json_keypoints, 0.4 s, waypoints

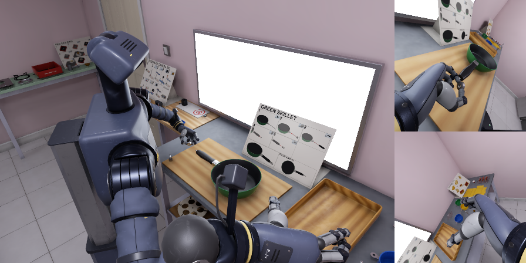R 370 -467 570, 64 67 -38, 68 -72 -12, 96, tips 15 -12 123, 21 106 124, 4 106 125, -13 107 122, -28 104 102. L 290 495 93, -20 -88 -43, -98 15 14, 9, tips 18 -30 107, 18 -62 108, 6 -45 63, -10 -43 56, -22 -42 50. Camera 157 -747 949, 12 84 -53, 98 -19 -7
{"right": {"points": [293.7, -546.6, 616.2, 331.0, -424.6, 577.6, 409.9, -508.5, 563.4], "thumb": [14.9, -12.0, 123.1], "index": [21.1, 105.6, 124.2], "middle": [3.9, 106.3, 125.3], "ring": [-12.5, 106.7, 121.6], "little": [-28.1, 104.4, 102.2]}, "left": {"points": [314.1, 600.5, 144.4, 276.4, 497.1, 94.7, 304.5, 492.8, 90.6], "thumb": [17.6, -29.8, 106.8], "index": [17.8, -62.4, 108.0], "middle": [6.2, -44.5, 62.9], "ring": [-10.0, -42.9, 55.8], "little": [-21.8, -41.8, 50.4]}}

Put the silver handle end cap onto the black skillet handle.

{"right": {"points": [294.0, -546.9, 616.1, 331.4, -424.9, 577.5, 410.3, -508.8, 563.3]}, "left": {"points": [269.5, 613.2, 102.7, 293.4, 498.4, 75.6, 312.0, 504.8, 72.4], "thumb": [17.4, -33.0, 105.1], "index": [18.8, -56.5, 105.6], "middle": [6.2, -44.6, 62.8], "ring": [-10.1, -43.2, 55.7], "little": [-21.2, -41.4, 50.7]}}
